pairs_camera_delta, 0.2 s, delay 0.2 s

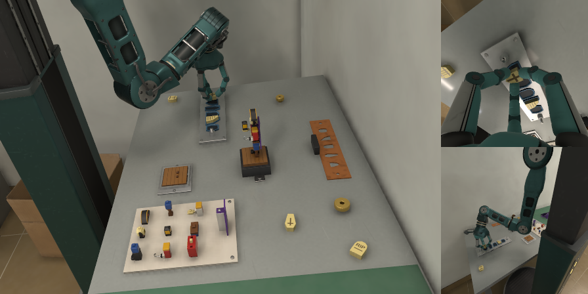R -26 -164 1228, 13 80 59, 56 43 -71, 18, tips 0 -17 152, 15 9 152, -16 9 153. Base. Camera 622, -12 -80 -58

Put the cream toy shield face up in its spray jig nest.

position x=+2 y=+4 z=+4 rotation rx=-0.5 ry=-0.1 rz=+1.6 grip=-15 thumb thumb_x=+0 thumb_y=+7 thumb_z=-4 index index_x=-8 index_y=-5 index_z=-4 middle middle_x=+12 middle_y=-8 middle_z=-7 | base forward=+0 left=+0 turn_left=+0.0
